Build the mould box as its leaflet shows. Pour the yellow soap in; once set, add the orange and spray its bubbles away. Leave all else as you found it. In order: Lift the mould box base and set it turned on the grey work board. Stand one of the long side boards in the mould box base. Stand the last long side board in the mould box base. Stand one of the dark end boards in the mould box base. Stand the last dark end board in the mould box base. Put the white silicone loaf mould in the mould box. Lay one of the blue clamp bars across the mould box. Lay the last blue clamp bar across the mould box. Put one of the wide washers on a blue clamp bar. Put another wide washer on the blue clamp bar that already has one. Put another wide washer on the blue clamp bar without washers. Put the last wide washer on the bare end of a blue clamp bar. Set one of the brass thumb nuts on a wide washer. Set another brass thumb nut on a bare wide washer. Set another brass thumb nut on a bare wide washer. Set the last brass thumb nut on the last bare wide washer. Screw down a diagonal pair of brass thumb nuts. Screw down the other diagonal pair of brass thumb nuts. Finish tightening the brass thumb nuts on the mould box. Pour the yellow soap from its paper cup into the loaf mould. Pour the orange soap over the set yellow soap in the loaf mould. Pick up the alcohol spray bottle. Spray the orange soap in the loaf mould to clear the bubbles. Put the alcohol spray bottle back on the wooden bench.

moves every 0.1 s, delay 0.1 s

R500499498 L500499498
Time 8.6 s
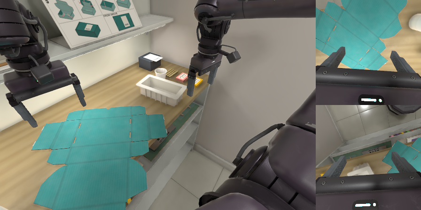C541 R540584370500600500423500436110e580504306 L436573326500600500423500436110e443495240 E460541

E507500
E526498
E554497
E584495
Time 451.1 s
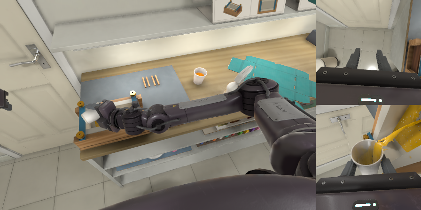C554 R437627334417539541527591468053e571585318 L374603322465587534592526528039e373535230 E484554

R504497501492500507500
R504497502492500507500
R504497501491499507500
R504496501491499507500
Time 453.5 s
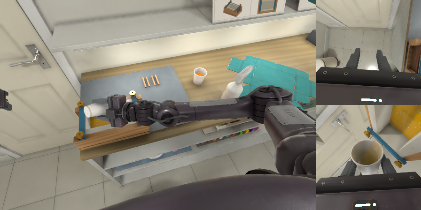C554 R440624337407526527504578437053e579588313 L374603322465587534592526528039e373535230 E484554

hold
hold
hold
hold
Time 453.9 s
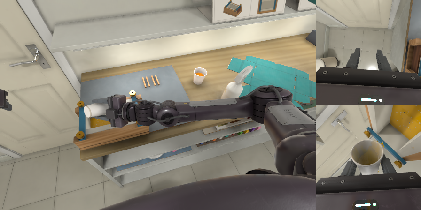C554 R440624337407526527504578437053e579588313 L374603322465587534592526528039e373535230 E484554

hold
hold
hold
R500500498504501497500
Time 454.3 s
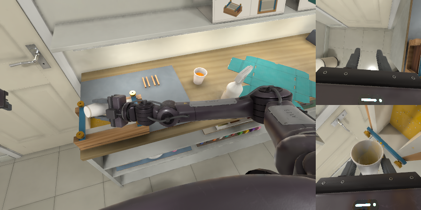C554 R440624337407526527504578437053e579588313 L374603322465587534592526528039e373535230 E484554

R499501497509501493500
R497502495515501489500
R495504494519501486500e484494509
R495505494521501484500e481493510
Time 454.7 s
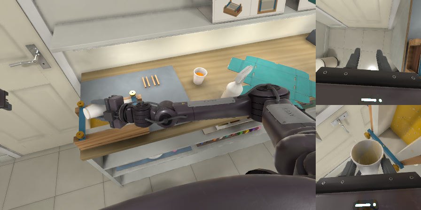C554 R439625336411532532511585448053e576587315 L374603322465587534592526528039e373535230 E484554

R495505495522501483500e479494509
R496505495522500483500e478494508
R497504496522499483500e478492508
R498502497522499483500e477491508
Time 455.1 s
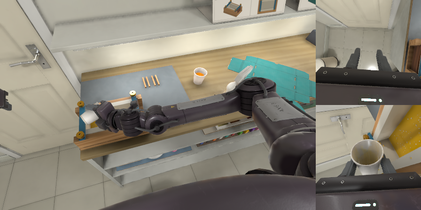C554 R436627334420541545534591477053e568584319 L374603322465587534592526529039e373535230 E484554

R499499497522498483500
R499497498522497483500
R500496499521497483500
R501495499521497483500
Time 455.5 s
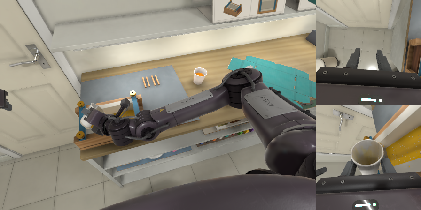C554 R435628333430543557557581509053e558579322 L374603322465587534592526528039e373535230 E484554

R502493500521496482500
R503492501521496481500
R504491501520495481500
R504490501519495482500
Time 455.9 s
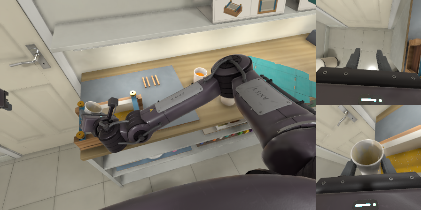C554 R435625333438541567576555536053e549570325 L374603322465587534592526528039e373535231 E484554

R505491502519495481500
R505492503518495482500
R505492503515495484500
R505493502511496488500
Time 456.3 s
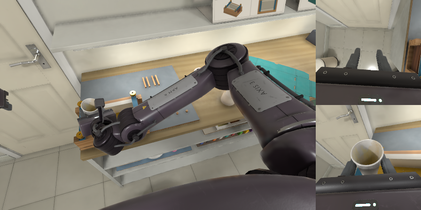C554 R437621334444538574583519553053e544564326 L374603323465587534592526528039e373535231 E484554

R504495501507498492500
R502498500503499496500
R501499499
hold
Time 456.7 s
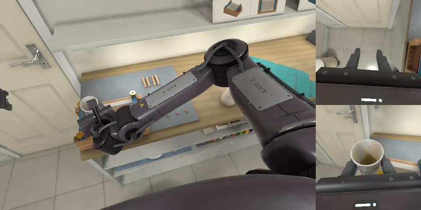C554 R438620335446536576582501558053e543562326 L374603323465587534592526528039e373535231 E484554

hold
hold
hold
hold
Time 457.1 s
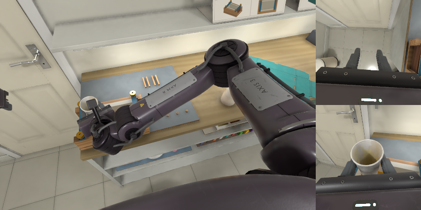C554 R438620335446536576582501558053e543562326 L374603323465587534592526528039e373535231 E484554

hold
hold
hold
hold
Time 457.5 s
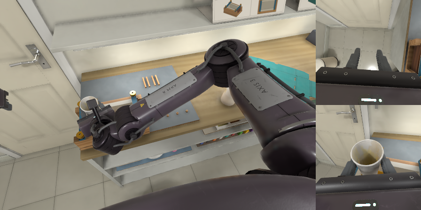C554 R438620335446536576582501558053e543562326 L374603322465587534592526528039e373535231 E484554

hold
hold
hold
hold
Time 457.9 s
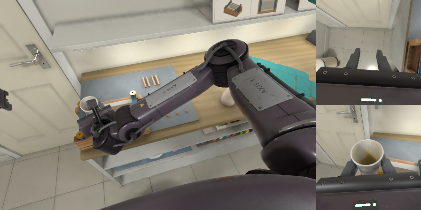C554 R438620335446536576582501558053e543562326 L374603322465587534592526528039e373535231 E484554

hold
hold
hold
hold
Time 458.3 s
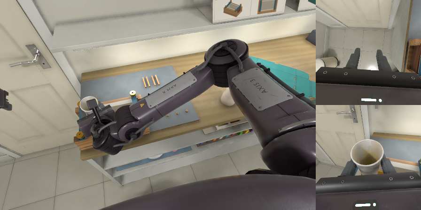C554 R438620335446536576582501558053e543562326 L374603322465587534592526528039e373535231 E484554

hold
hold
hold
hold
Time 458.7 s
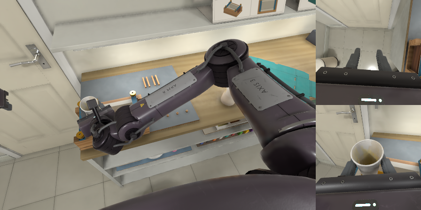C554 R438620335446536576582501558053e543562326 L374603322465587534592526528039e373535231 E484554

hold
R502498500
R505491502
R509483504
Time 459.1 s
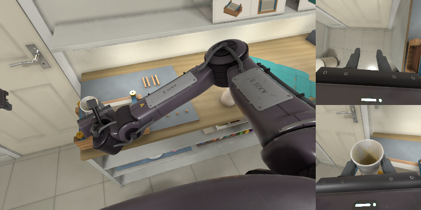C554 R438619335446536576582501558053e544562326 L374603322465587534592526528039e373535231 E484554

R514473507
R518466508
R520460506
R519457504
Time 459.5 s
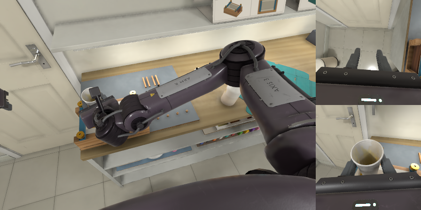C554 R443609338446537576582501558053e554563327 L374603322465587534592526528039e373535230 E484554

R517460502
R515465500
R511473500
R508482499
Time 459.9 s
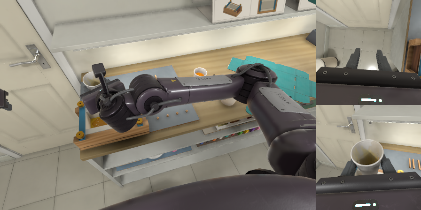C554 R450592339446537575581501558053e564579322 L374603322465587534592526528039e373535230 E484554

R504490499
R502495500
hold
R502499499501500500500
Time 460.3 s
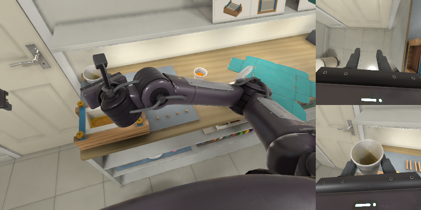C554 R452587340446537576582501558053e564585319 L374603323465587534592526528039e373535231 E484554

hold
hold
hold
B500499500
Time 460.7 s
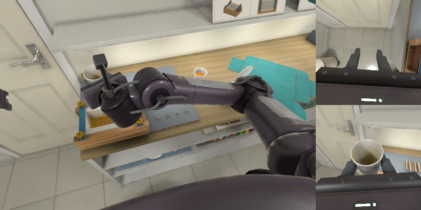C554 R452587340446536576582500558053e564584319 L374603322465587534592526528039e373535230 E484554

B500496500
B501491500
B501485500
B502480500
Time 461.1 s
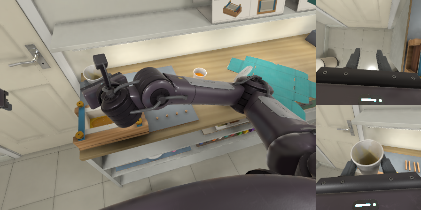C554 R452587340446536576582500558053e566584320 L374603323465587534592526529039e374535231 E484554

B502475500
B502470500
B503465500
R501499498 B503460501
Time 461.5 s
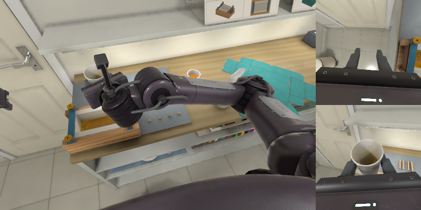C554 R453587340446536576582500558053e566584319 L374603323465587534592526528039e373534231 E484554

B504456501
B504452500
B504448500
B504445500
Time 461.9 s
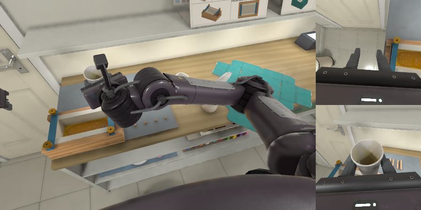C554 R452587340446536576582500558053e565584320 L374603323465587534592526528039e373535231 E484554

B505441500
B505438500
B505436501
B505434501
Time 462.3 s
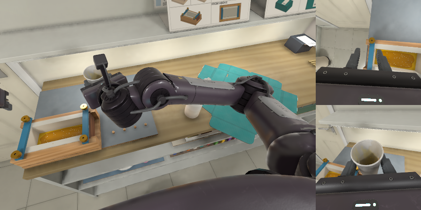C554 R452587340446536576582500558053e565584320 L374603323465587534592526528039e373535231 E484554

B506431500
B506429500
B506429500
B505428500
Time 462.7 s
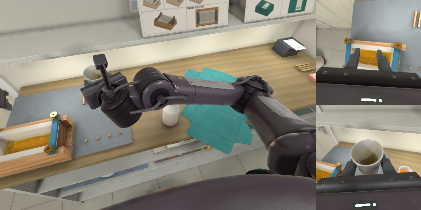C554 R452587340446536576582500558053e565584320 L374603323465587534592526528039e373535231 E484554

B505427500
B506428501
B506428501
B506429501
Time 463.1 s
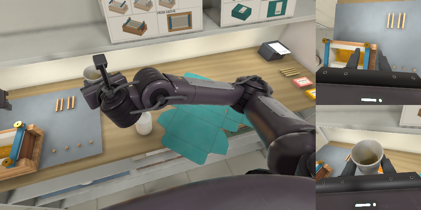C554 R452587340446536576582500558053e564584319 L374603322465587534592526528039e373535231 E484554

B506430500
B506432500
B505433500
B505436501
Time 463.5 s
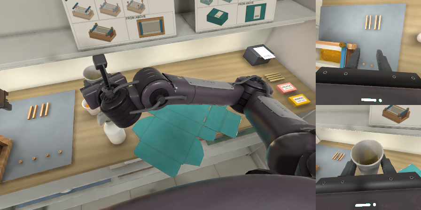C554 R452587340446536576582500558053e564584319 L374603322465587534592526528039e373535230 E484554

B505439501
B505442500
B504445500
B504449500
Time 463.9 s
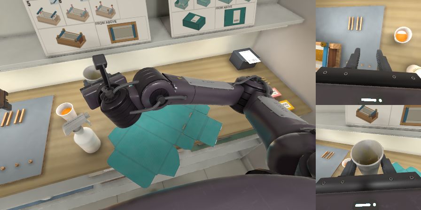C554 R452587339446536576582500558053e564584319 L374603322465587534592526528039e372535230 E484554

B504453500
B503457500
B503461501
B503466501
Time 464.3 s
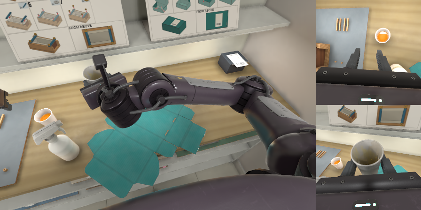C554 R452587339446536576582500558053e564584319 L374603322465587534592526528039e372535230 E484554

B502471500
B502476500
B502481500
B501486500
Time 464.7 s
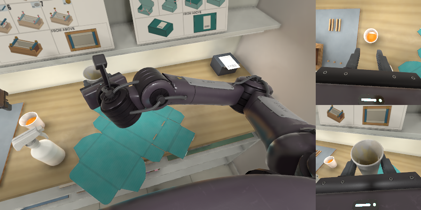C554 R452587339446536576581500558053e564584319 L374603322465587534592526528039e372535230 E484554

B500492500
hold
hold
hold
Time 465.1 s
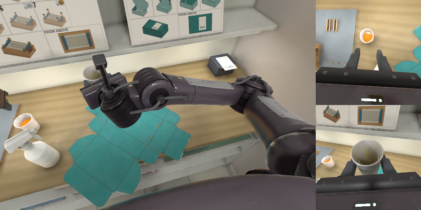C554 R452587339446536576582500558053e563584319 L374603322465587534592526528039e372535230 E484554

hold
hold
hold
hold
